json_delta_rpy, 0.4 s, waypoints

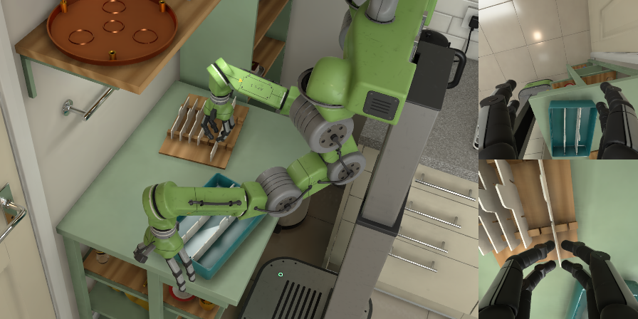R 456 -151 855, -1 1 -100, -100 3 1, 9, tips 19 -12 147, 18 13 147, -18 12 147, -18 -12 147. L 346 463 972, 0 -1 -100, 97 -26 0, 126, tips 18 74 147, 18 -74 147, -18 -74 147, -18 74 147. Base. Camera -60 1252 2269, 21 -67 -71, -93 -37 8

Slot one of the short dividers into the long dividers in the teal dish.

{"right": {"position": {"x": 79.6, "y": -146.9, "z": 0.1}, "rotation": {"roll": -0.5, "pitch": -0.1, "yaw": 7.5}, "thumb": {"thumb_x": 0.0, "thumb_y": -0.1, "thumb_z": -0.5}, "index": {"index_x": 0.0, "index_y": -0.1, "index_z": 0.0}, "middle": {"middle_x": 0.0, "middle_y": -0.5, "middle_z": 0.0}, "ring": {"ring_x": 0.0, "ring_y": -0.3, "ring_z": 0.1}}, "left": {"position": {"x": 0.1, "y": -0.2, "z": 0.0}, "rotation": {"roll": 0.1, "pitch": 0.0, "yaw": 0.0}}, "base": {"forward": 0.1, "left": 0.0, "turn_left": 0.0}}
